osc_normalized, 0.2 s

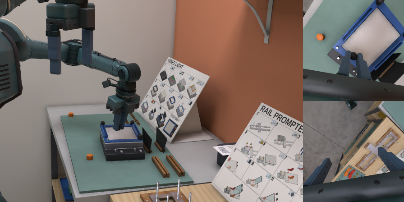R 333 -270 444, 0 0 -100, 43 90 0, 110. L 433 281 113, -14 20 -97, 77 63 2, 15. Base. Camera 431 -1147 620, 8 96 -28, 100 -7 4

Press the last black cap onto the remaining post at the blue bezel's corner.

[0.000, 0.000, 0.000, 0.000, 0.000, 0.000, -1.00, -0.138, -0.093, -0.031, 0.000, 0.000, 0.000, 1.00, 0.000, 0.000, 0.000]
